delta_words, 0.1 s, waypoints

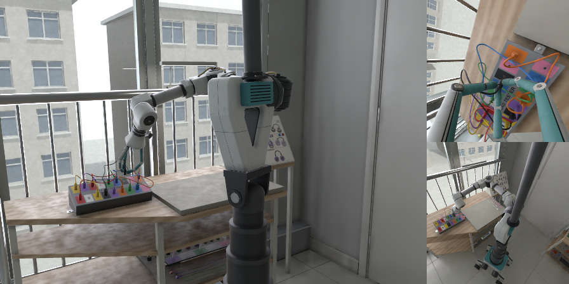R -391 398 1502, -42 85 33, 36 49 -79, 7, tips 0 -7 198, 14 8 200, -6 3 198. Base. Camera 533, 0 18 98, 100 1 0

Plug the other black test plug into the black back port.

R left 2 down 4 away 2 tipaway 0 close 7t500508497i486492495m512493495 B500500500
